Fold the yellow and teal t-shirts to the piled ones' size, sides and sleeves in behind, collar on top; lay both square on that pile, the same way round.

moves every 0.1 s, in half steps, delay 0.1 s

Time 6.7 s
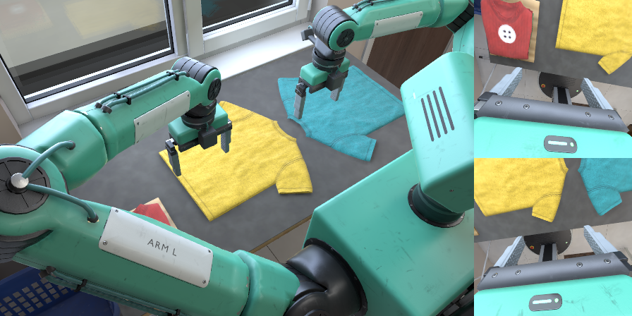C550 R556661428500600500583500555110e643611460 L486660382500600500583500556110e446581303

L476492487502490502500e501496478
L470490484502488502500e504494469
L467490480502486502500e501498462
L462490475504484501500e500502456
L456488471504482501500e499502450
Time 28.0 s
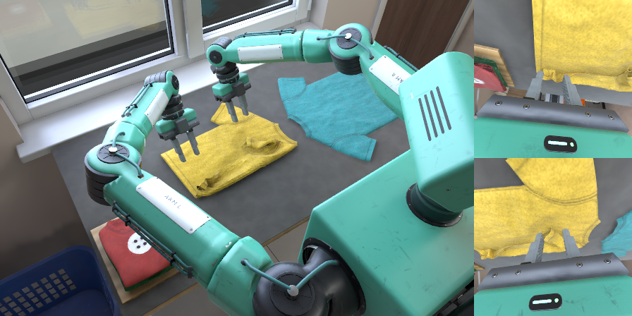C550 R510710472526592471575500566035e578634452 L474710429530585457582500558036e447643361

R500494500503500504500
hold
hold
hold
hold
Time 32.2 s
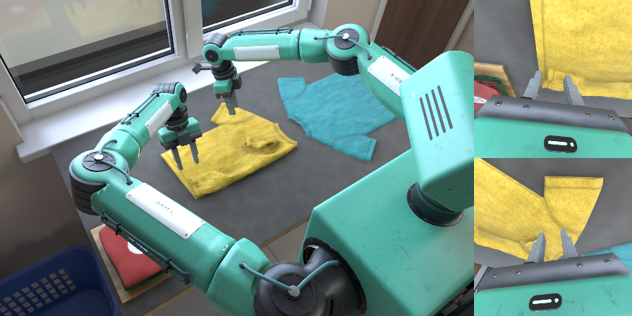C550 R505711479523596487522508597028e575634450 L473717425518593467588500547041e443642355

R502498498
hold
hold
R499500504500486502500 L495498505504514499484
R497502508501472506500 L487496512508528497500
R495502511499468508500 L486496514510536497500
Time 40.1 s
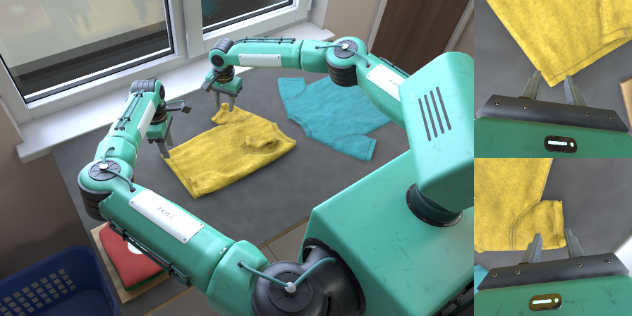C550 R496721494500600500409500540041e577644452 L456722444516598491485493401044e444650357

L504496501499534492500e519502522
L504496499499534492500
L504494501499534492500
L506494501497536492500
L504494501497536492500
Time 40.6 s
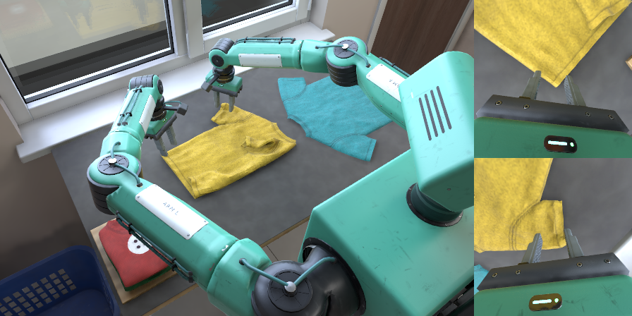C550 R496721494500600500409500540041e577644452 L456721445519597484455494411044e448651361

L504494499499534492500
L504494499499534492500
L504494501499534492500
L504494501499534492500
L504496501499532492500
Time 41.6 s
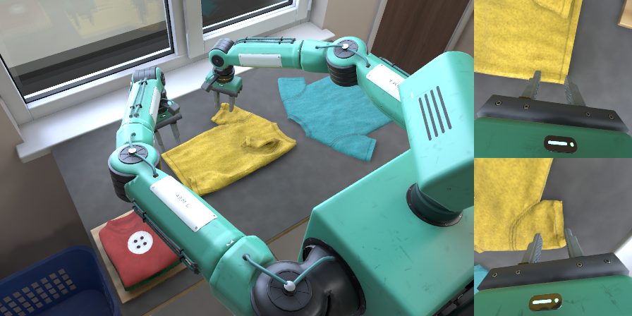C550 R496721494500600500409500540041e577644452 L457720446520594472418500443044e455653369

R508510487 L504518499
R510512485 L504522499
R508512485 L504522497
R507510489 L504516497
R505508495 L502508500
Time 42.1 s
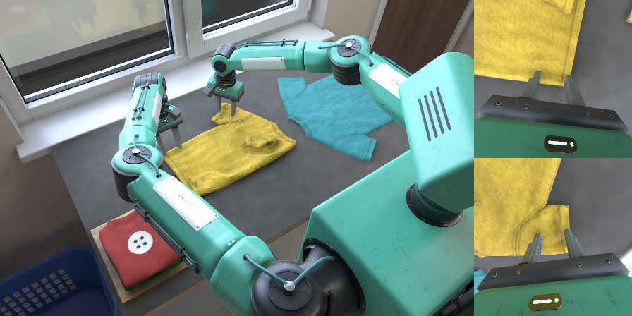C550 R498725491500600500409500540041e580644453 L458725446520594472418500443044e456655369

R502508498 L502506498
R502508498 L502506498
R502506498 L502506498
R502506500 L502504498
hold
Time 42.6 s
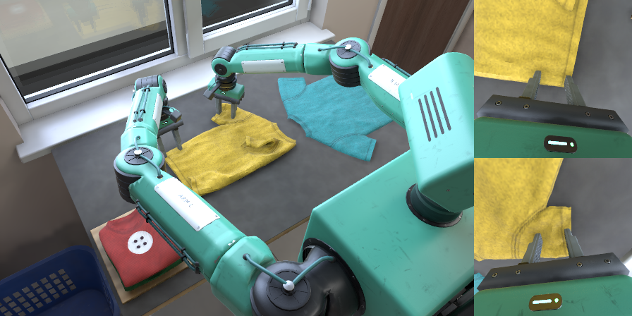C550 R498727491500600500409500540041e580646453 L458727446520594472418500442044e457656370

hold
L502504498
R502504498500500500494 L502504498500500500492
R504504497 L504504499
R506504497500500500490 L506504501500500500494
R508504497 L506504501
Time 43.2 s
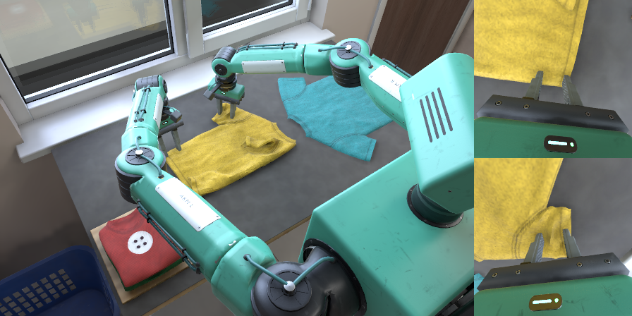C550 R498727491500600500409500540036e580646453 L458727446519594472418500442036e457656370

R508504497500500500495 L506504501500500500494
R507504495 L508504501
R508504497498500500493 L508504501500500500494
R509504495 L508504503
R510504497500500498495 L508504501500500500493
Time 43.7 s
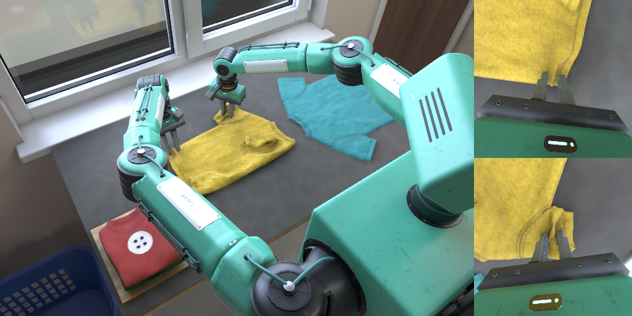C550 R499727490499600500409499541017e582645454 L459727447519594472418500442019e458656371

R510504497 L510504503
R508504497500500500494 L508504501500500500494
R510504497500500500494 L510504503500500500494
R510504497 L510504503
R508504497
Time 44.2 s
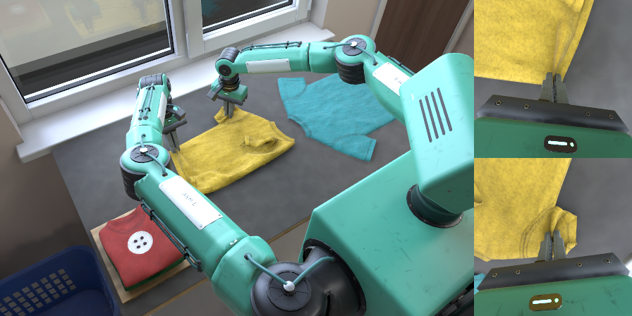C550 R501727490499600500409499541004e584645455 L460727448519594472418499442005e460656372

hold
R506504497
R506504497500500498495
hold
hold
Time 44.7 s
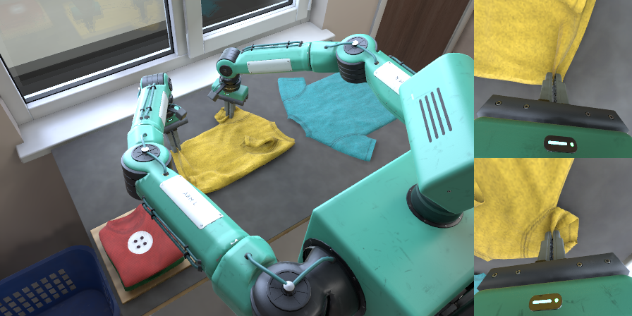C550 R501727489500600500409500541002e584644455 L461727449519594472418499442005e460657373

hold
R505494495503504504500e508490503 L504494497511500505500
R507484491505508509500e526478513 L503486496520500512500
R510476483508512515500 L503482492524500517500
R513474478510514517500 L505484489527500519500
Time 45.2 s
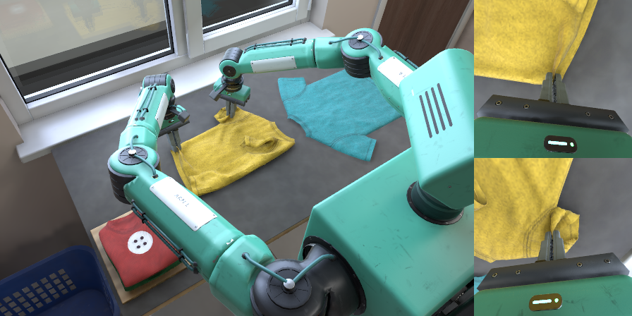C550 R502725488495600503410494544002e587641457 L461726448513597480418500442004e455654368

R515474478512516517500 L507484491529500518500
R513474478512516515500e539464509 L507488491527500519500
R513474476510516515500e531462506 L505490491526500517500e469480464
R515476478510516515500 L505488491526500517500
R515474478512516517500 L505486491527500519500
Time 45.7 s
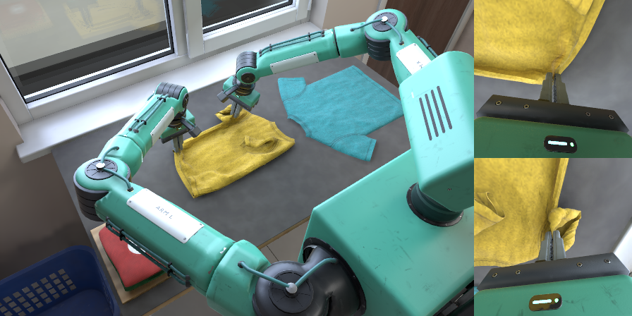C550 R506719483482597515420477555002e600631461 L462723446496600505418500442004e443648355

R515476478512516517500 L507488491527500519500
R515476476510516515500 L505488491527500519500
R513476476510516515500 L505490489527500519500
R515476478512516515500 L505490491527500519500
R515478478512516515500 L505490491526500517500
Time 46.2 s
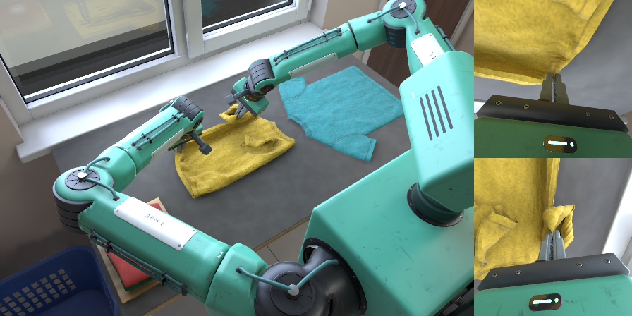C550 R509713477471591529433459563002e608621462 L464720444478593530418500442004e437644346

R513490478512514513500 L507496491524500515500
R515506478513514510500e496498499 L505502491520500516500
R515514478513512508500 L505506491518500514500
R515514478513512508500 L505504491518500514500
R515516478513512508500 L505504491520500514500
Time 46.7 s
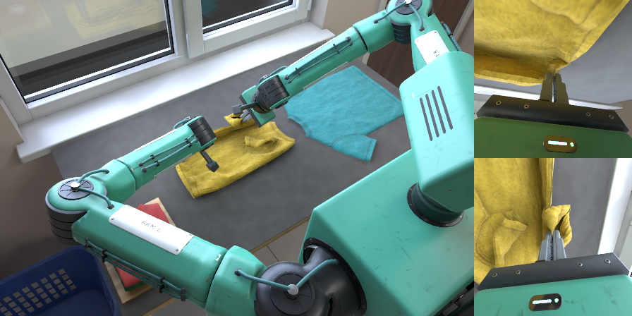C550 R513713471466584543446445564002e610618461 L465720442466581547418500442004e435646342

R515514478513512510500 L507504491520500514500e497512494
R515514478513512510500 L505506489518500514500e499518496
R515514478513512508500 L507504491518500514500e499522496
R513514476513512508500 L507506491520500514500
R513512476513510508500 L505504491520500514500
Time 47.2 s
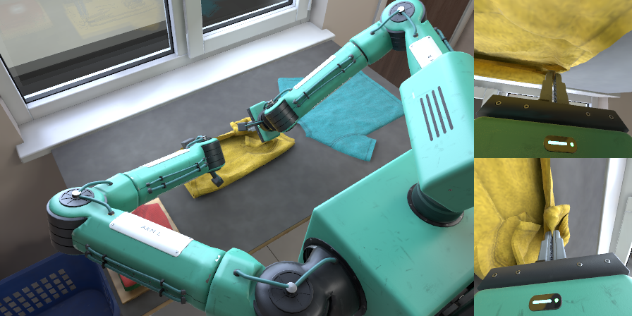C550 R517717466465575556459434562002e609624462 L466722440457567561418500442004e434650340

R515512478511510509500 L505504491520500514500
R514512480511512509500 L505502491518500512500
R508508487509508507500 L505504493511500509500
L502500498
R502498498500500500500
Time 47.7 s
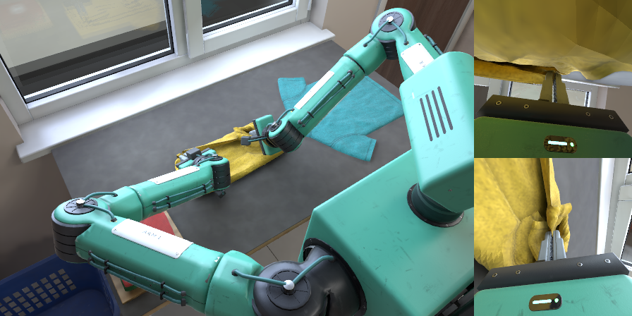C550 R520720461465566566469425559002e606631463 L467723438451553569418500442004e434657338

hold
hold
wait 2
R500500500
R500500502
hold
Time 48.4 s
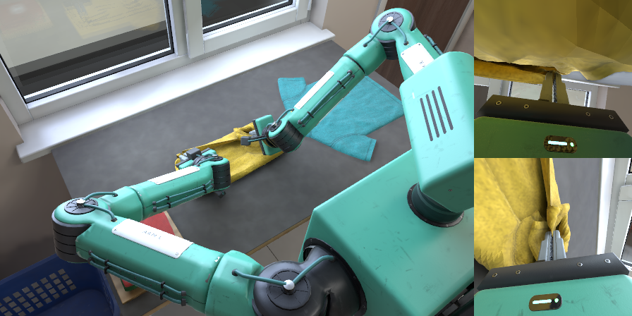C550 R519720461465567565468426559002e605631463 L467723438451553569418500442004e435657338

R502498500
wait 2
R502498498 L503500494
R503500496 L505502489
L506502485
R504498497500500500511 L506502487500500500510
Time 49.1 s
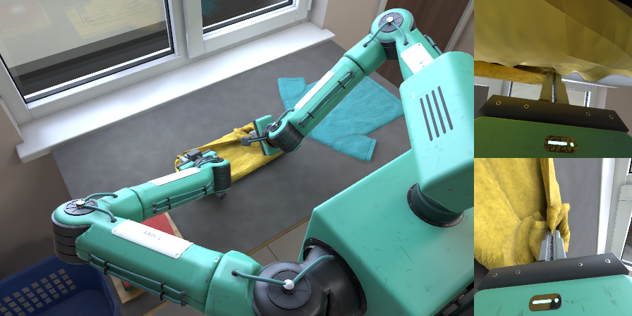C550 R520720461465567565468426559002e606631463 L468723437451553569418500442004e434657338

R502496500e496494499 L505500491
R500494500500500500507 L503498496
R500492498 L503498494
R503494494 L503500492
R505496493 L503498490
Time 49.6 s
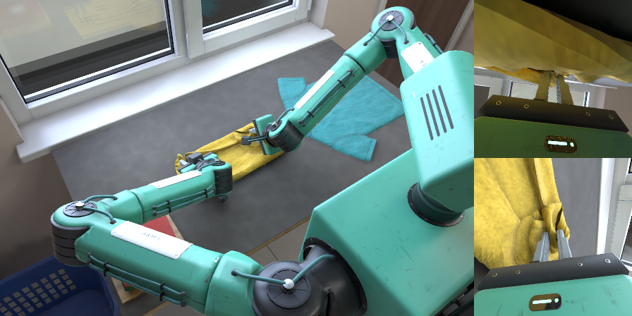C550 R520719461465567565468426559015e605630462 L469724435451553569418500442014e434657337

R505496493 L505498489500500500506
R509494489498500498500 L506498487496500499500
R510490485496500499503 L508498483494500497500
R510488483496500499500 L510494483493500495500
R512490482494500497500 L512494480493500493500
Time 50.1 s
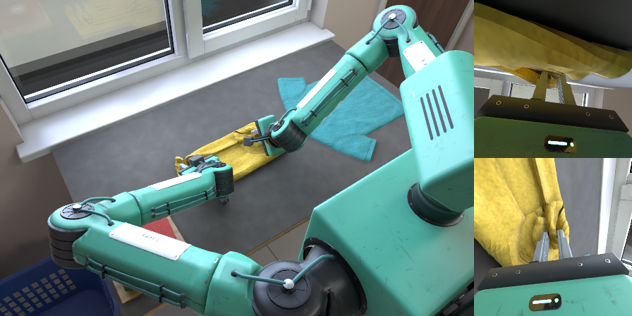C550 R522718458465569564468427560018e606629463 L470724431452556568418500442020e433657336

R512490484494500497497 L510496483493500495500
R510490487494500497500 L508496483491500495510
R502486498489500493500 L501486494485500490500
R493480509481500490500 L496474503480500486500
R490476515478500489500e509466495 L493468507478500485500
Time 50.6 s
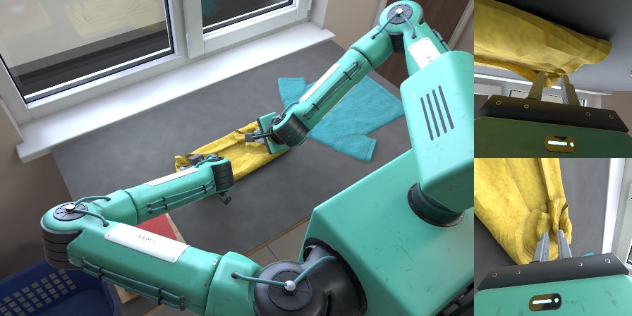C550 R523715456469575558464434566015e608626463 L471721429457566561418500442030e432654334

R492476515476500487500 L493468509478500483500
R490476513476500489500 L493470509476500483500
R490476513476500489503 L493470509476500485500e502460512
R490478515478500489500e500494498 L495470507478500485500e504462512
R492478513480500488500e498494498 L495470507480500484500
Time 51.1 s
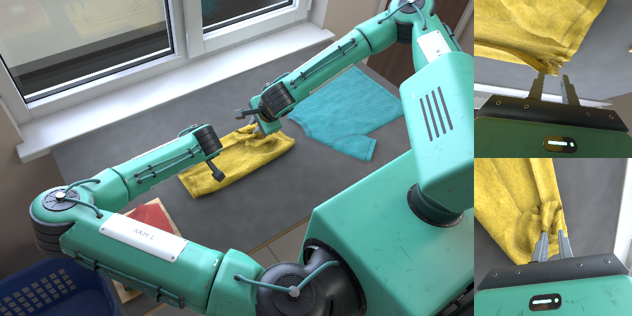C550 R520709460478589540458455578018e611619462 L469714431468583545418500442030e432643335

R495486507487500494500e496496499 L496480503487500490500
R498492502 L500492500
hold
R502498500
hold
hold
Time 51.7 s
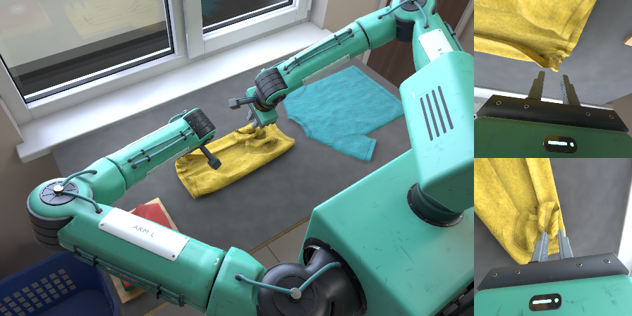C550 R519707461482593533456462582018e611617461 L468711432473588538418500442030e432639336

R507496507496500499521 L491500523
R514494514491498495500 L478502549
R519494524489498493500 L476504562
R523494525487498494500 L476506560
R526492527485498492500 L481524543
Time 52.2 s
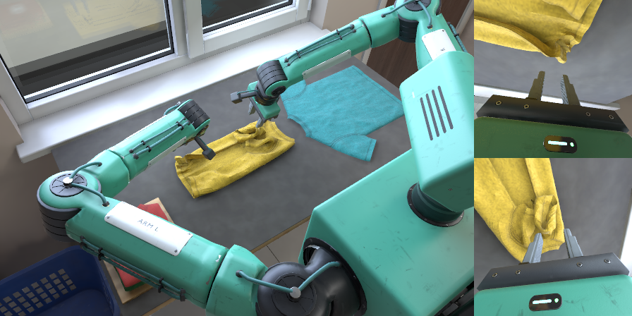C550 R521706465485595527454469583039e614618462 L464712442473588538418500442030e434640340

R528490529485498490500 L487544526
R527490533485498490500 L493552511
R529490535483498490500 L500544502500500500506
R531490534483498490500e510510503 L507524489
R533488536483498490500e510510503 L513508478
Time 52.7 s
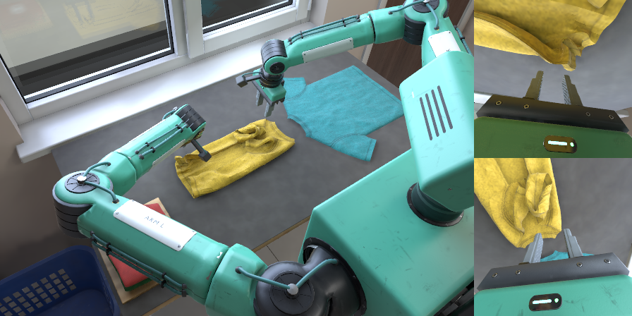C550 R529704474494599511450487586039e620620463 L461723447473589538418500442036e437646345

R531486536483496490500e504514503 L514500472
R531488536483496490500e498512502 L516500472
R531490536482498488500 L514500472
R531488534482498488500 L514500472500500500510e495494491
R528488533485498490500 L514500470
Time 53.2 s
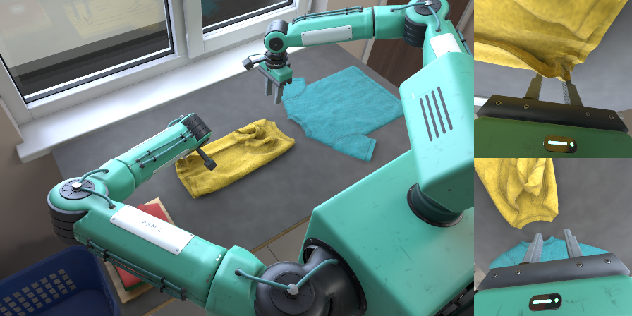C550 R537701485504600495448507585039e622623464 L465724440473588538418500442038e435647342

R528490531485498492500 L516498466
R526490527487498492500 L515500464
R521490525487498492500 L513500464
R519490524489498493500 L513500464
R516492518491498495500 L516496468500500500490
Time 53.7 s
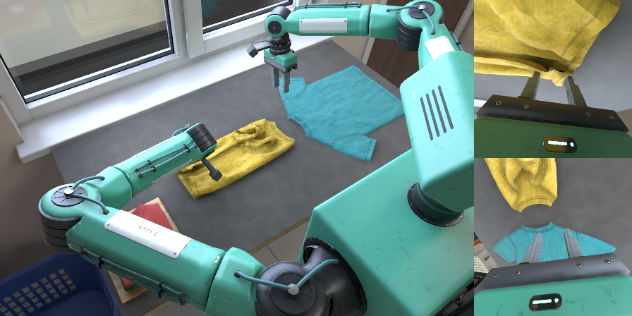C550 R543699493512597481447522582039e620626464 L469724431473588538418500442046e433646338

R511494509496500497500 L522480485
R504498501 L525464503500500500497
L528454512
L531456518
L539470539
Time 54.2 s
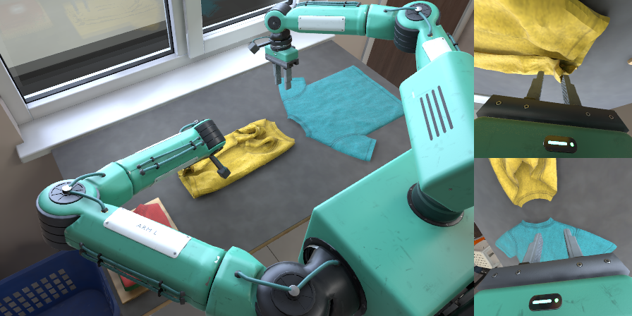C550 R545698495514597478447526581039e618627464 L475717430473588538418500442034e433643338

L549486562
L552492576
L555494578e553500580
L554494576
L554492574
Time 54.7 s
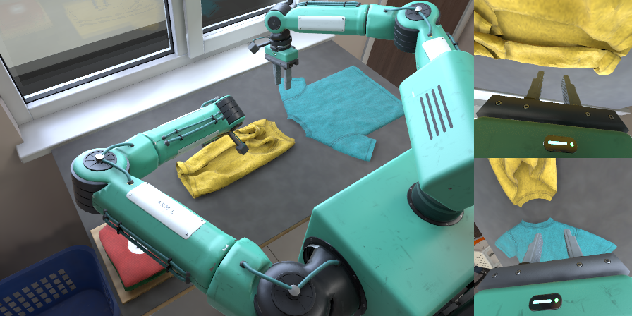C550 R545698495514597478447526581039e618627464 L488714449473589538418500442034e443642355

L552492574
L552492576
L552494576
L550498570
L535518554
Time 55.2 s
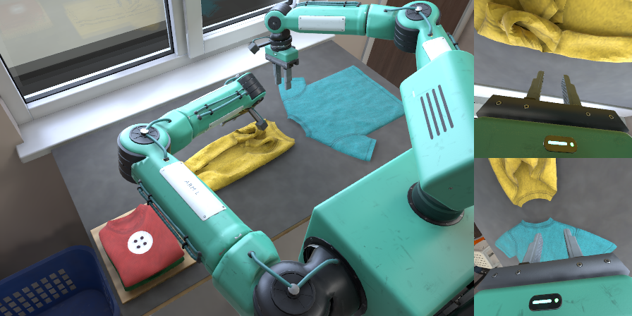C550 R545698495514597478447526581039e618627464 L502713469473589538418500442034e460644373

L518540532
L506548511e522526513
L504538497
L510520483
L517506474
